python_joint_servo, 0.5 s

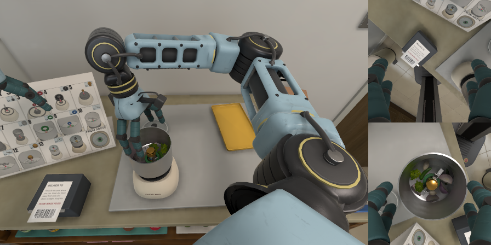R joints 96 53 -84 113 -76 107 129, 392 -210 246, -18 -8 -98, -40 92 0, 104, tips 19 -59 131, 19 61 132, -19 61 131, -19 -60 131. L joints 111 -14 -106 20 -63 102 -56, 577 0 332, 0 0 -100, 0 -100 0, 112, tips 19 66 131, 19 -66 131, -19 -66 131, -19 66 131. Torso joints 766. Base. Head -46 46. Camera 110 -60 607, 47 -50 -72, -72 -69 0
right.servo_j([1.670, 0.934, -1.464, 1.977, -1.321, 1.870, 2.244])
right.gripper.move(0.104)
right.move_thumb(0.019, -0.059, 0.131)
right.move_index(0.019, 0.061, 0.132)
right.move_middle(-0.019, 0.061, 0.131)
right.move_ring(-0.019, -0.060, 0.131)
left.servo_j([1.934, -0.241, -1.852, 0.353, -1.107, 1.778, -0.978])
left.gripper.move(0.112)
left.move_thumb(0.019, 0.066, 0.131)
left.move_index(0.019, -0.066, 0.131)
left.move_middle(-0.019, -0.066, 0.131)
left.move_ring(-0.019, 0.066, 0.131)
torso.move(0.766)
base.move(0.000, 0.000, 0.000)
head.move(-0.810, 0.807)

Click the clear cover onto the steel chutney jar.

right.servo_j([1.718, 0.967, -1.526, 1.830, -1.382, 1.832, 2.059])
right.gripper.move(0.063)
right.move_thumb(0.019, -0.036, 0.131)
right.move_index(0.019, 0.041, 0.132)
right.move_middle(-0.019, 0.040, 0.131)
right.move_ring(-0.019, -0.037, 0.131)
left.servo_j([1.933, -0.239, -1.852, 0.358, -1.107, 1.776, -0.976])
